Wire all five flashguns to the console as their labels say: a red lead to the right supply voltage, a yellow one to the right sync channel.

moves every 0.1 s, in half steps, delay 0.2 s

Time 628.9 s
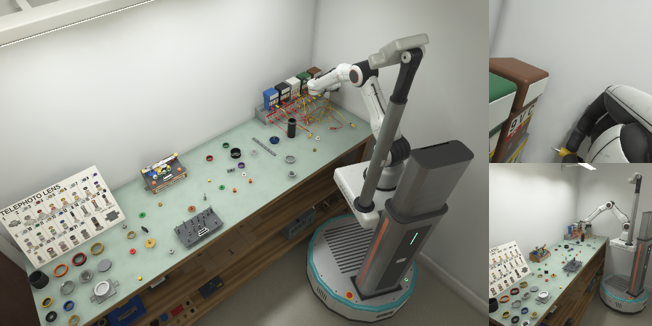C545 R616797694513588546575461554000t524553654i526578657m509564589r485561580l469559572e619692567

hold
Ri501495497
R492494510500504500500
R476488530498510497500
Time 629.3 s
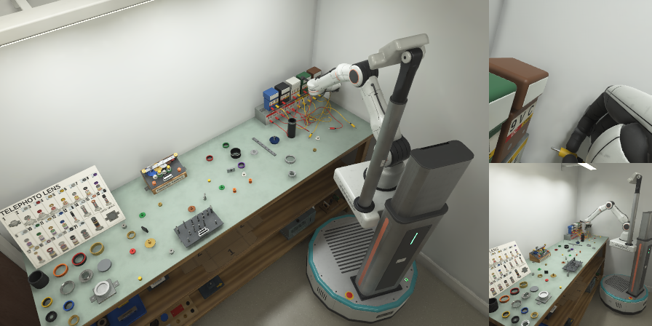C545 R616797695513588546575461554000t524553655i526578657m509564589r485561580l469559572e619693568

R469490537498510497500i501494497
R475496531
R484498520500502500500t502507497i501493497
R490496514t502508496i502492496
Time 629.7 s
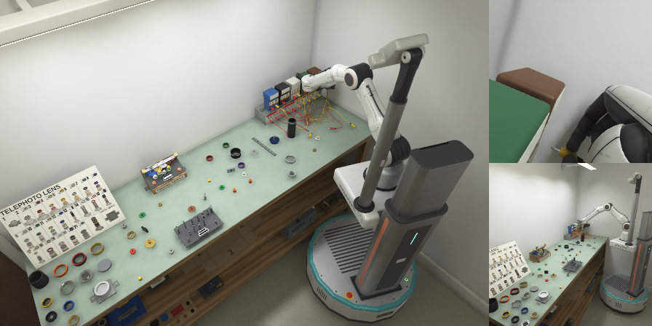C545 R610796702517588544577460550000t524553654i526578657m509564589r485561580l469559572e615700572

R492498510t502505498i501495498
R494496509i501495497
R496498505t501505498
R496498505
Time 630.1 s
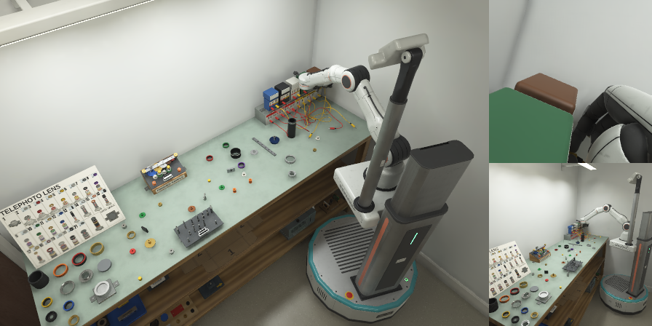C545 R608795704517588544577460550000t524553655i526578657m509564589r485561580l469559572e614703574

R498498504
R498498504t502506497i501494497
R498498504t502507497i501493496
Rt503508496i502492495
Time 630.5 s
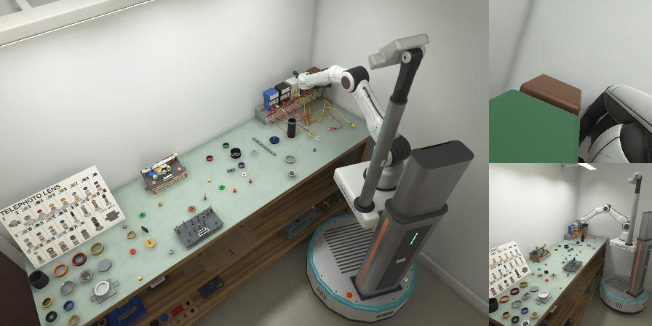C545 R608796705517588544577460549000t523553654i526579657m509564589r485561580l469559572e613704575

Rt503509496i502491495
Rt503510496i502490495
Rt503511496i502489495
R497496502500498500500t504516492i503484491m500500501
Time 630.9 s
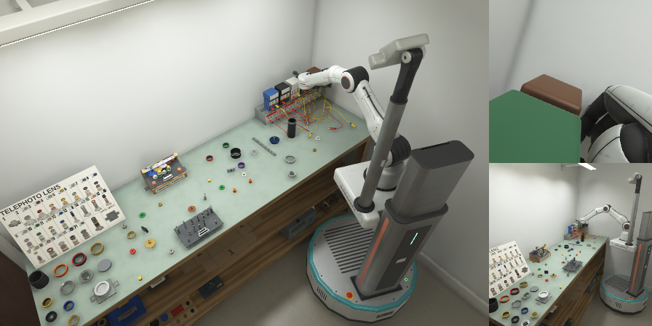C545 R608796705517588544577461549000t523553654i526578656m509564589r485561580l469559572e613704575

R496496505t504521488i504479487
R494496506t504521488
R493496507t504522488i503478486m500500499
R493494507t505522488
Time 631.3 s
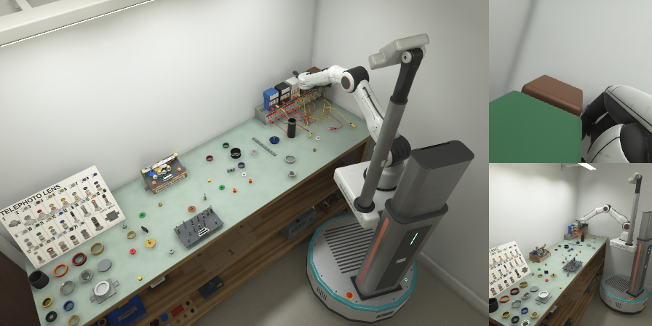C545 R607796706517588544577461550000t523554654i526578657m509564590r485561580l469559572e613704575

R491494508
R489494509
R486494512
R486494512
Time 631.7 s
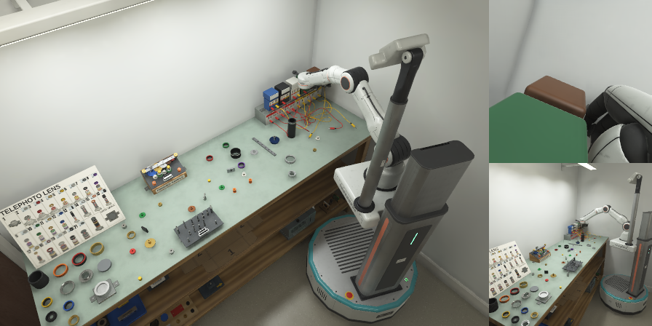C545 R607796707517588544577461550000t521554654i527579657m509564589r485561580l469559572e613705575

R486494512
hold
R490492507
hold
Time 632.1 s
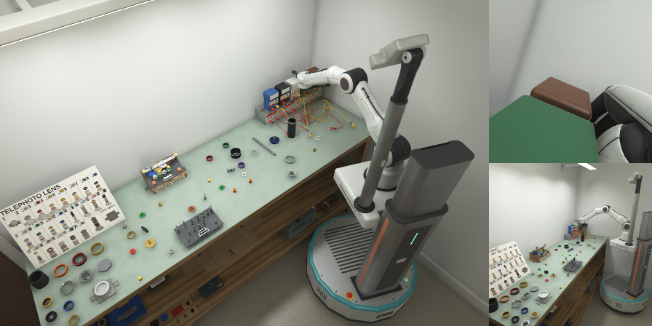C545 R606796708517588544577461550000t521555654i527579657m509564589r485561580l469559572e613707576

hold
R494492499
R498492494
R500494493
Rt504516492i502483490
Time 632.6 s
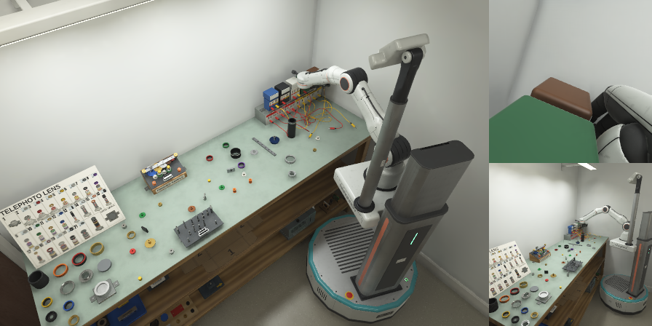C545 R606796708516588544577461550000t522555654i527579657m509564589r485561580l469559572e613706576

R496494498t501506498i500494497
Rt499499500i501500500
Rt500498500i501501500
R501494497i501501499
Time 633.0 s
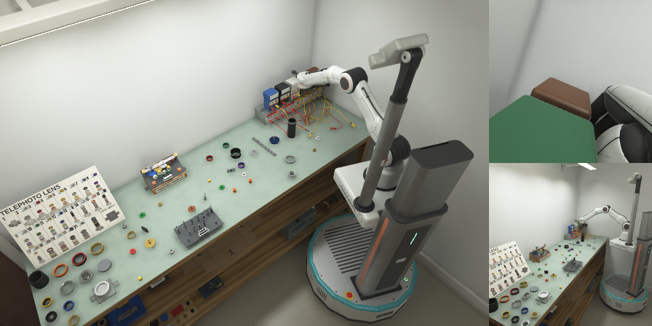C545 R606795707516588544577461550000t521555655i527580658m509564589r485561580l469559572e613706576

R503482486t500497500i500502499
R509468473498500501500
R516454463484498505500t501499500i499502500m500499504r500499502l500499502
R525452457468494509500t502498500i499502500m500498509r500500505l501496504
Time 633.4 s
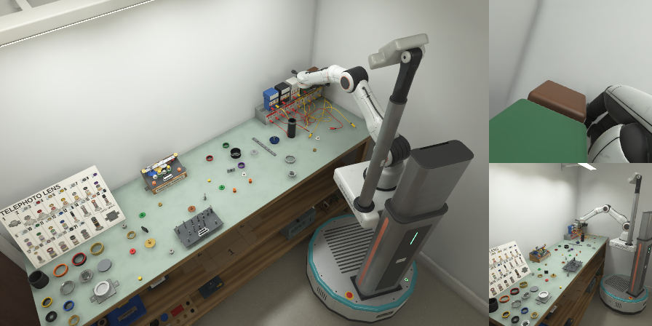C545 R606792705516588544577461550000t521551654i527582657m509564589r485561580l469559572e614702573

R528470451455484515500t502496500i498504500m500497511r501498505l500499506
R525494440447476521500t502496500m500499510r501495506l500499504
R524506441449470524500m500500507r501497506
R519510445455466527500m500500503r500498505l501500502
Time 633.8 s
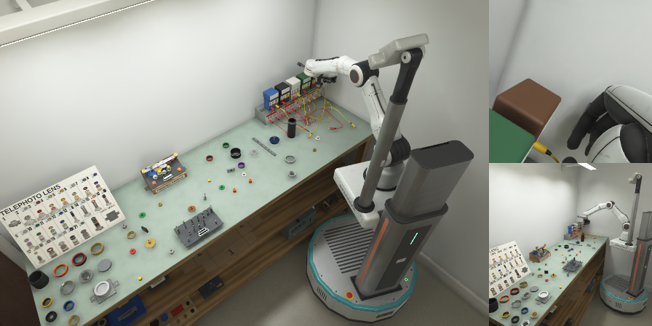C545 R611787690501599512572491569004t524548654i525586657m509561602r486557587l469557578e622690566

R519512445462464530500i500500499m500501502l501500502
R517510446469462533500r499500503l501500502
R518510447477462534500l500500502
R518508447487462535500r500501502l500500502
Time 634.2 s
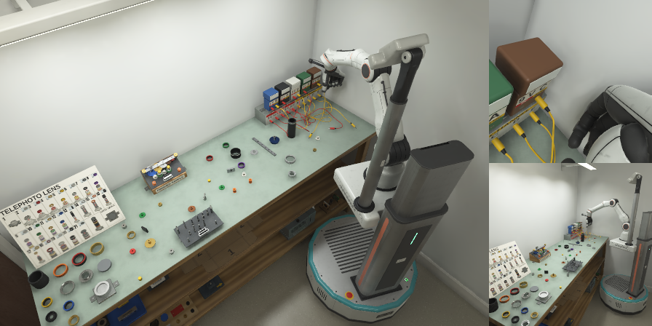C545 R613790678483597486552521583006t524547654i525587657m509562605r486556591l469557580e633684563

R517508446494464535500l500500502
R517506446501468535500
R517508446508474531500l501499502
R518508443513478527500
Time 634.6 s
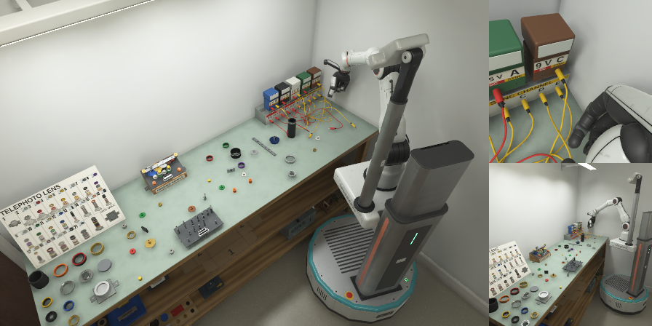C545 R615792666465590474521535591006t524547654i525587656m509562605r486557593l469557583e642679558

R515510440518480524500
R514510441522484519500
R513514439522488512500
R513518439523492506500
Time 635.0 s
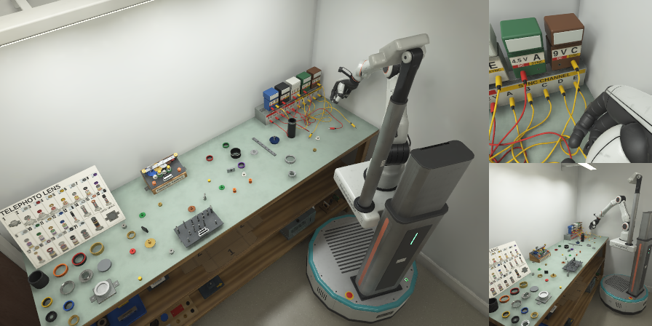C545 R617794654455587479501524597006t524547654i525587656m509562605r486557594l470556584e647674549

R512524437523494499500
R509530437522494493500
R507538441518494488500
R506548443513494484500
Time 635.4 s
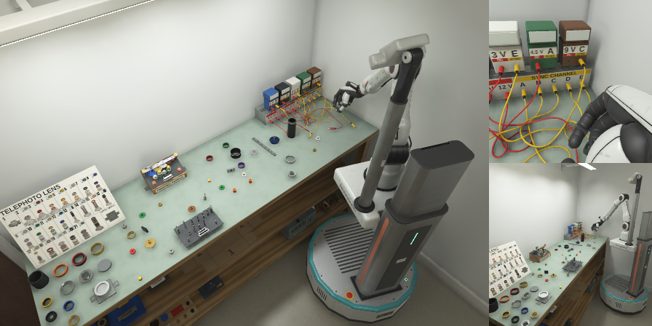C545 R619799641456590493495506600006t524547654i525587656m509562605r486557594l470556584e648670540

R505556449508492483500
R502558460503492483500
R502552477502496489500
R503542491
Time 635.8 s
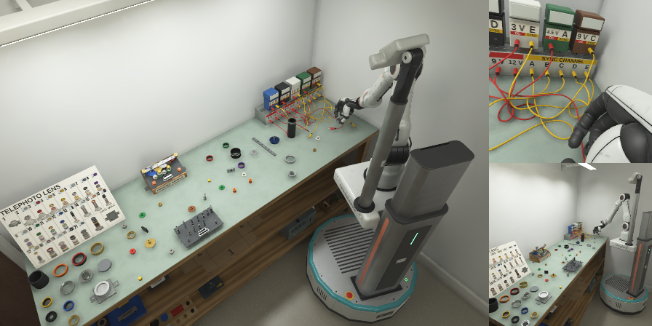C545 R620811631468595497491500600006t524547654i525587656m509562605r486557594l470556584e647669539

R502522496
hold
R500498500
hold
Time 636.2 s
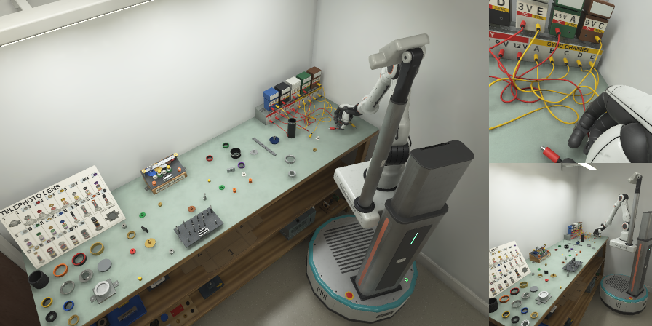C545 R621817630469595498490499599006t524547654i525587656m509562605r486557594l470556584e647671543

R497502499
R484514498500502500500
R474528498500504500500
R479530497
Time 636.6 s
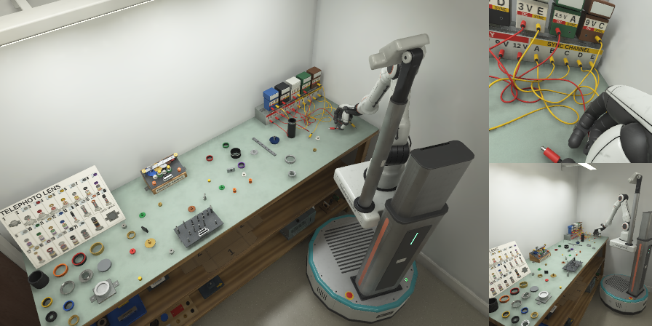C545 R618819630469595498491500600006t524547654i525587656m509562605r486557594l470556584e646672544

R489524498
R496516498
R499510498
hold
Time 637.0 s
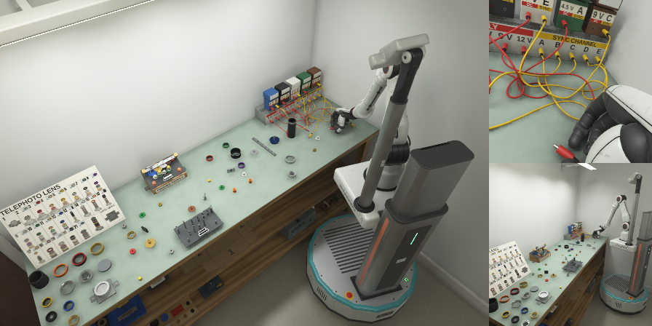C545 R616824630469595498492500600005t524547654i525587656m509562605r486557594l470556584e645674549

Rt500499501
Rt500502500i500498499m500500499r500500499l500500499
Rt501505499i501495498m500500495r500500496l500500496
Rt501506499i501494498l501501496
R500502500m500500495r500500496l501501496
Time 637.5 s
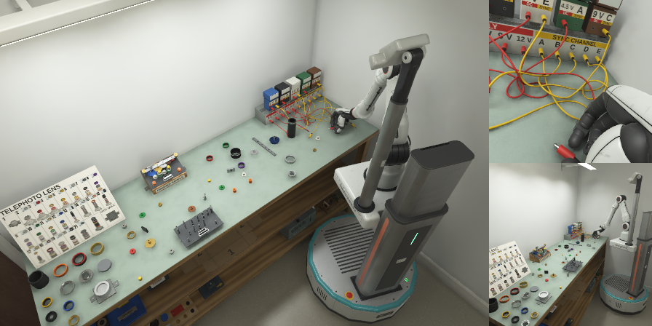C545 R616824630470595498492500600004t525548653i525586655m509562604r486557593l470556584e645674549

R500500500t499498503i499501503m500500505r500500504l500499504
Rt499499501i499500501m500500505r500500504l500499504
Rt500503499i501496498m500501500r499501499l500501500
R501500497t500507497i501493496m500500495r500500496l501501496
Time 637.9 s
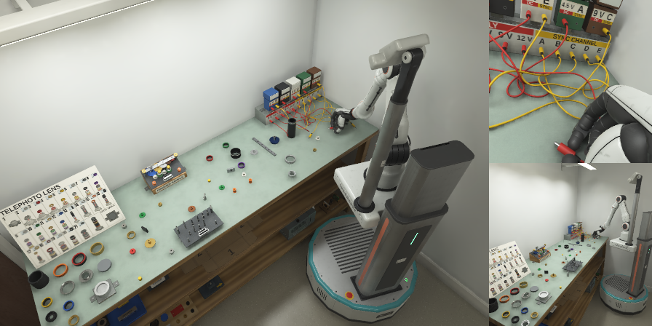C545 R616824630470595498492500600000t525551653i526582655m509561603r486556592l470555583e645674549

Rr500500496
Rt500508498i501493498m500500496r500500496l501501497
Rt501504499i501496499m500500496r500501496l501501497
Rt501503500i501497500m500500496r500501496l500501497
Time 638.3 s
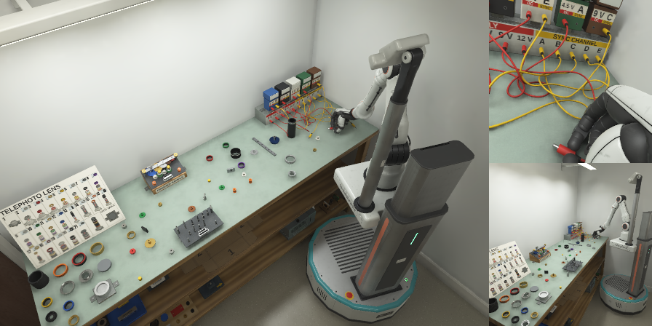C545 R616824630470595498492500600000t525553652i526580654m509562599r486557588l470556580e645674549

Rt501504499i501496499m500500496r500501496l500501497
R500496500m500500496r499501496l500501497
R500480500t501505498i500495497m500501496r499501497l500501497
R499462503499500503500t501504499i500496498m500501497r500501497l500501497
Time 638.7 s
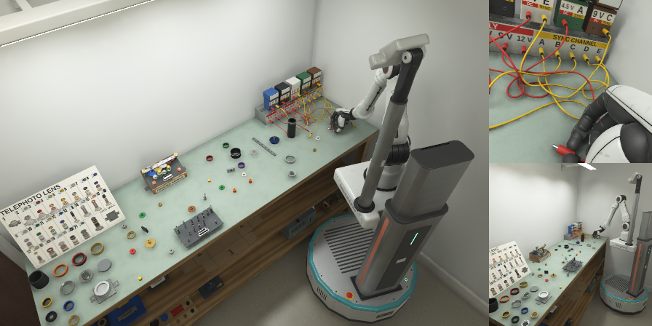C545 R616824630469595498492499600000t525553653i527580655m509562593r486558583l470558575e645674549

R502446513499504510500t500503499i500497499m500502498r500502498l500501498
R502440525497508517500t500502499i500498499
R500446533490510521500m500501499r499502499
R498452537487510523500
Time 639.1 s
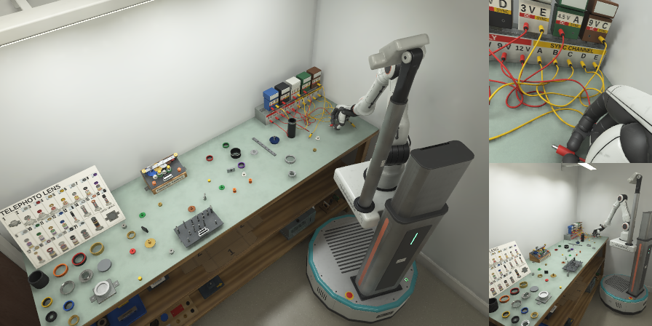C545 R616815632465594498494499600000t525553653i526580656m509564589r486559580l469560572e646671542

R500458536484508520500t501504498i501497498
R500460536482508517500t501505498i501496498
R499462534481508510500t501506497i501495497
R498466533480508506500t502507497i501494497
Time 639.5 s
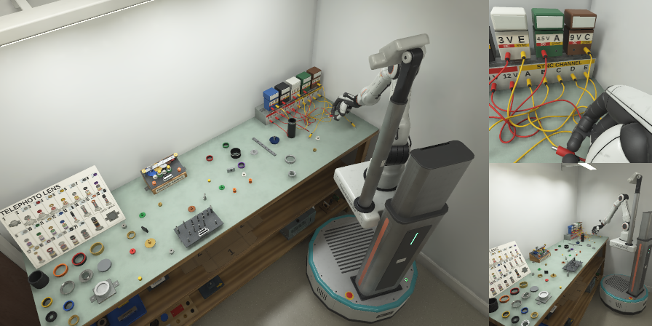C545 R615803641449586491501511599000t525553653i526579655m509564589r485561579l469560572e648671543

R497466535479510502500t502508497i501493497
R497470535479512497500
R496472534480512492500t501510496i501491496
R493474533482514488500i502491496
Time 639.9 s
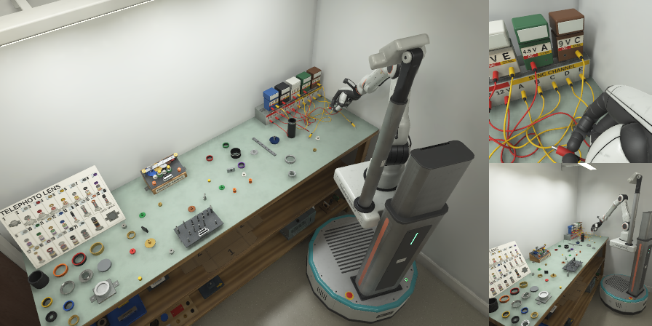C545 R614797647446583483507525597000t525553653i526579655m509564589r485561579l469560572e647673546

R494474535486518483500
R495476537488520479500i502490496
R494478538492524477500
R493480536496526476500
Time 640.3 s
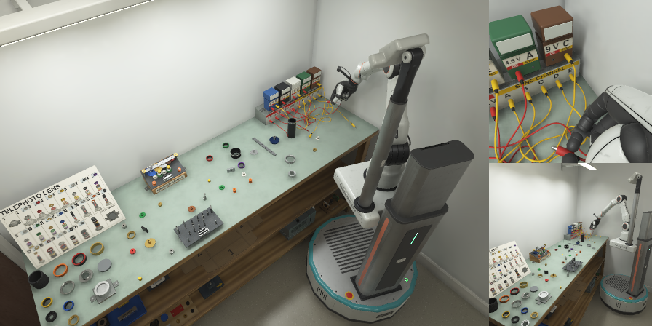C545 R613792655452585478522536591000t525554654i527579656m509564589r485561579l469560572e644674549

R493484536502528474500
R493488536506530472500
R490490540511530473500
R490492540516530473500
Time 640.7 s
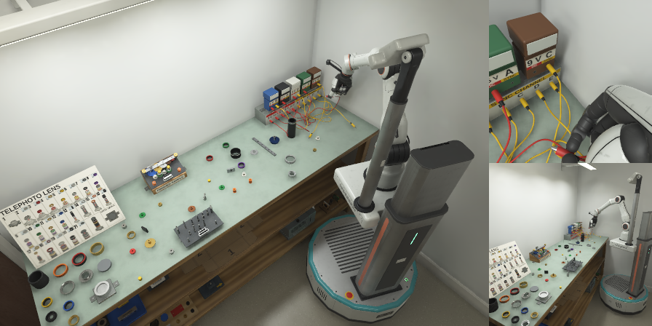C545 R613788664464592485546532583000t525553654i527579656m509564589r485561579l469560572e638676551

R492496539521530474500
R490498540530528476500
R488504544535526480500
R486510545536524481500
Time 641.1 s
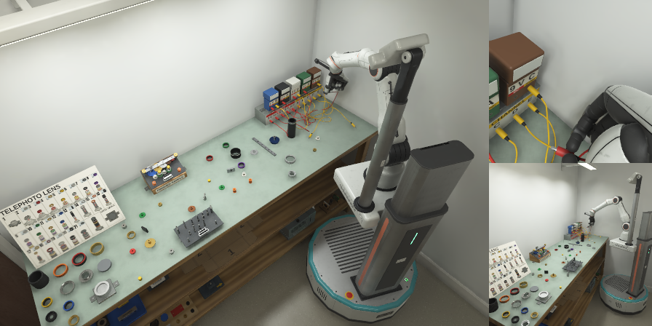C545 R612787676483598508570507571000t525553654i527579656m509564589r485561579l469560572e631679555

R486526540535518484500t502511495
R483540535531512489500
R483544525520506494500
R488536515
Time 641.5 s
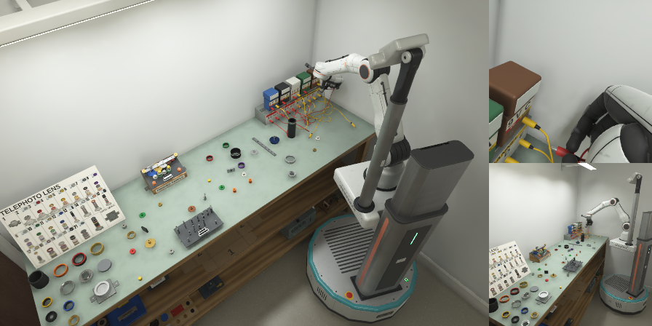C545 R610790686496595531579484560000t525553654i526579656m509564589r485561579l469560572e623685561

R496520505t502509496i501493496
R500506500t502508496i501494496
Rt502504497i500497498r500501499
hold
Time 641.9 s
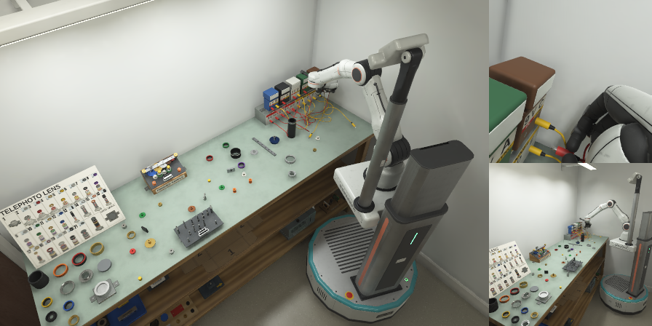C545 R608797690498593536579479558000t525554654i526579656m509564589r485561579l469560572e621689564

Rr500501500
Rt501505498
hold
hold
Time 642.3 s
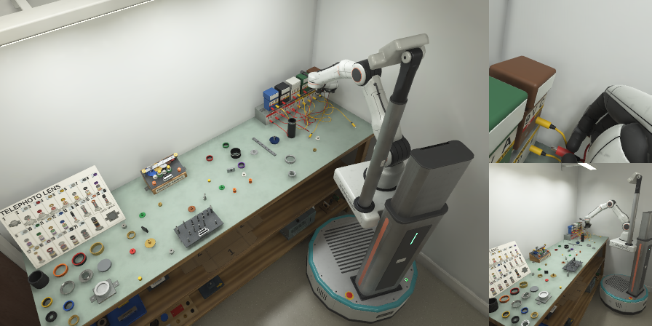C545 R607797690498593536579479558000t526553654i526579656m509564589r486561579l469560572e621689564

hold
R487494513500506500500
R475488528499510498500
R472492530499506498500
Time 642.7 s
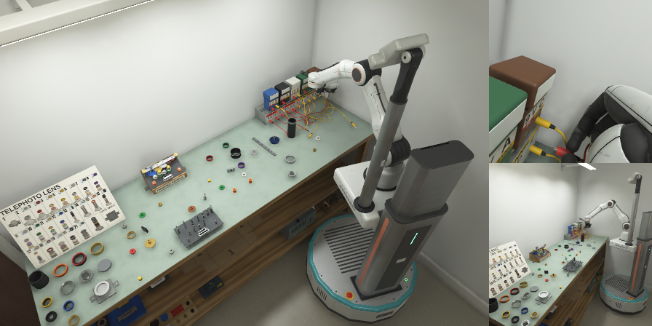C545 R607796691498593536580480556000t526553654i526579656m509564589r486561579l469560572e620690565

R480496525t501506497i501495498
R488498518t501508496i501494497
R490498514t501506497i501495498
R492498510t501505498i501497499
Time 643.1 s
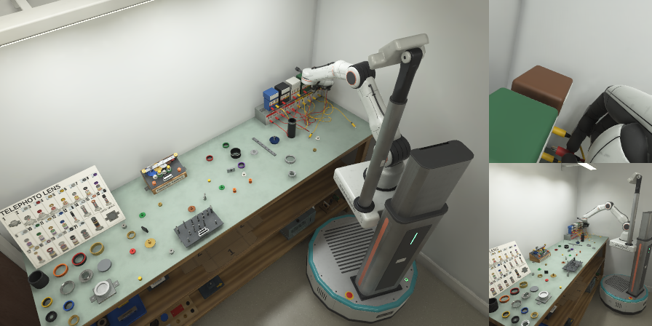C545 R602795697500594535582479554000t526553654i526579656m509564589r486561579l469560572e616696569

R494498506
R498498504
R496496505i500496498
Rt501506497i500495497
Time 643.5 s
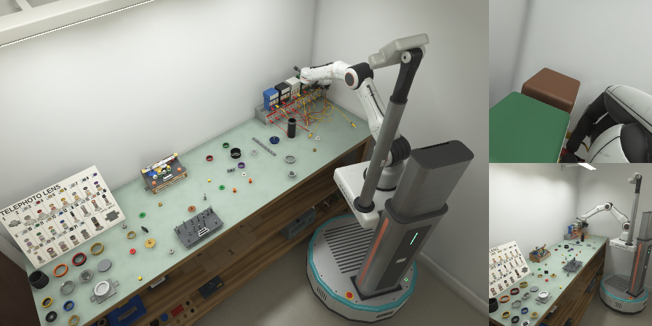C545 R600795699500593536582479554000t525554654i526580657m509564589r486561579l469560572e616697571

Rt502507497i501493497
Rt502508496
Rt502510496i502491496
Rt502513494i502488494m500500501l500499501
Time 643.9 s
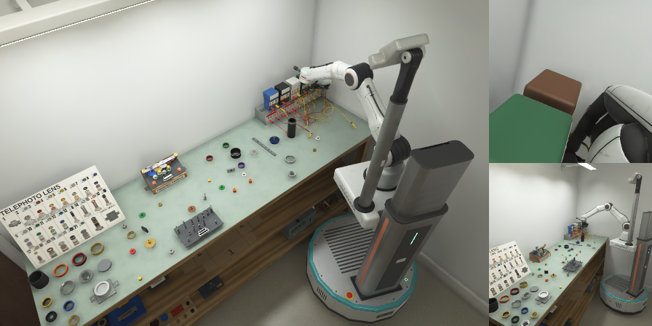C545 R600795699500593536582479554000t525554654i526579656m509564589r486561579l469560572e616698571

R499498503t503520489i504482489r500500501
R498498504t503521488i504480488
R496498505t504522487i505479487r499500500l501500500
R496498505
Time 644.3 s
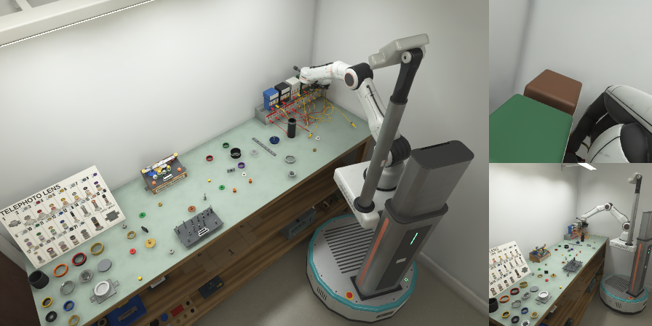C545 R600795700500593536582479554000t525554654i526580657m509564589r486561580l468559573e615698571

R494496506r500500499
R493496507m500500499
R492496510
R490494511
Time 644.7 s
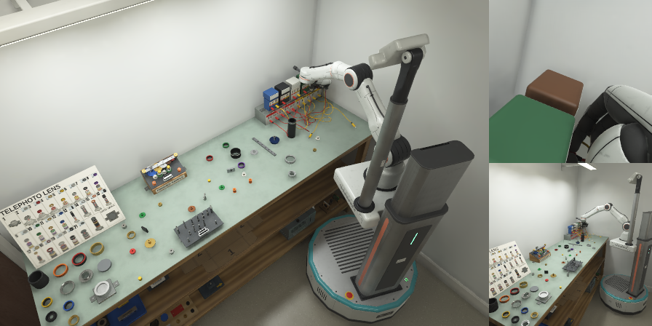C545 R600796700500593536582479554000t524555654i526579657m509564589r486561580l469559572e615699571

R490494511
R489494509t504521489i505478487
hold
hold
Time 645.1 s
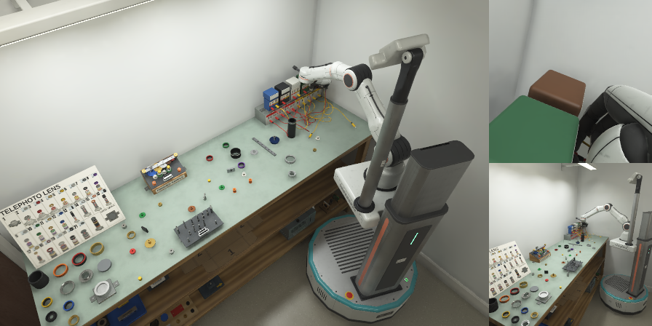C545 R599796701500593536582479554000t523555654i526579657m509564589r486561580l469559572e615700572

hold
R492492505
hold
R490492507
hold
R489492509
hold
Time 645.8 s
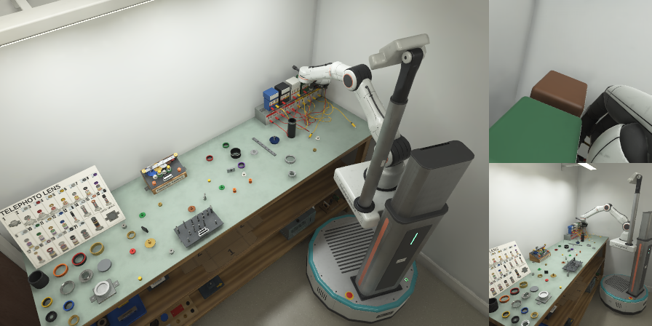C545 R599796701500594535582479553000t522555654i526580657m509564589r486561580l469559572e615700572

hold
R490490507
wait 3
R490488507
R488488508
hold
R487488509
hold
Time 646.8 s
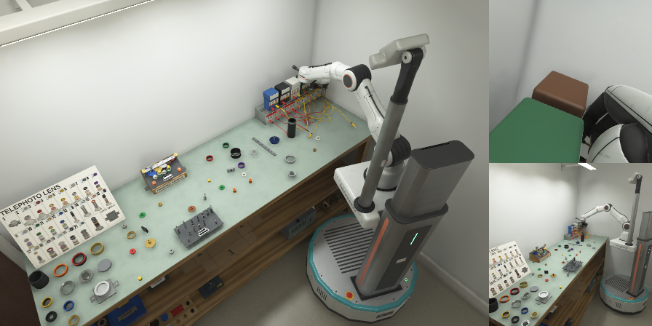C545 R599796702500594535582480553000t521555654i526580657m509564589r486561580l469559572e614701573

hold
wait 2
R494488502
R498488494
R500490493
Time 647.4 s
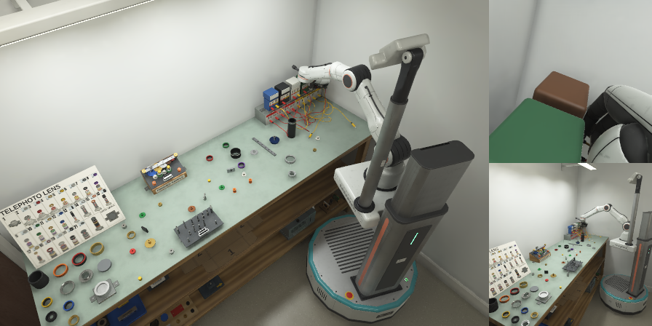C545 R599796702500593536582480554000t521556654i526580658m509564589r486561580l469559572e614700572

Rt505515491i504483489
R496490498t501505497i501494497
Rt498499500i498500500
R493490500t498498500i496501500
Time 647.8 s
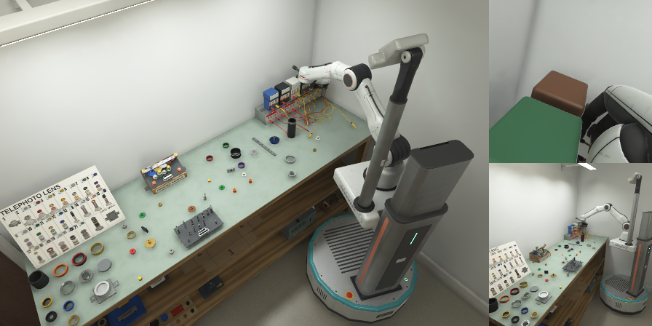C545 R599795702500593536582479554000t522556654i528581658m509564589r486561580l469559572e615700572

R498492497t499497500i499501499
R506480487t500497500i500501499
R512466475t500497500i500501499
R522456461498502501500t501498500i500501499m500499503r500499502l500499502
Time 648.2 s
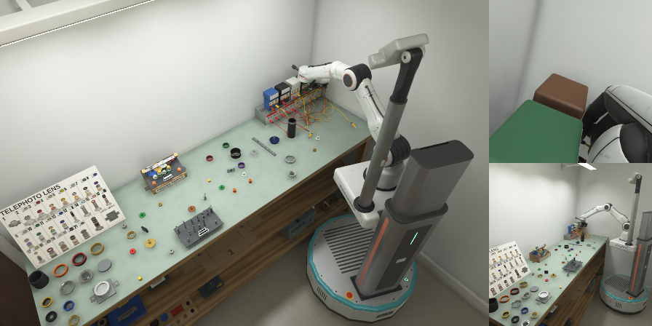C545 R598793701500593536582479554000t521553654i525583658m509564589r486561580l469559572e615698571

R533460452496506501500t502498500i500501499m500499508r500500505
R548480435489508498500t502495500i499503499m500499508r500498505l501498507
R562506419482510498500t502496500m499500509r500495506l501499505
R568524414479512497500i500502500m499499507r500497506
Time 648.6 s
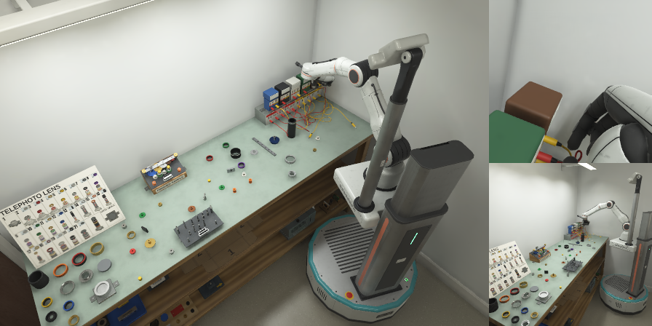C545 R605786690501594533583481552003t523550654i525585657m509563596r486560584l469557576e619688563

R568530414476514497500m500498506r500498505l501498504
R567534416474514498500m500500503l501498504
R568538414474516498500m500501503r500500503l501499504
R569538416474518498500m500501502
